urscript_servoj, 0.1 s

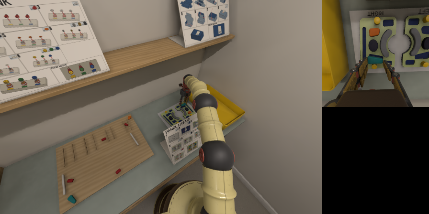R joints -10 59 14 43 0 63 145, 834 140 62, 0 1 -100, -70 71 0, 50. Torso joints 257. Base. Camera 58 209 904, 62 12 -77, 19 -98 0
servoj([-0.1698, 1.0253, 0.2493, 0.7501, 0.0061, 1.1056, 2.5343])
rq_move(158)
set_torso([0.257])
set_base([0.000, 0.000, 0.0000])

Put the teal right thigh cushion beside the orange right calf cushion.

servoj([-0.1722, 1.0439, 0.2455, 0.7388, 0.0049, 1.1127, 2.5374])
rq_move(168)
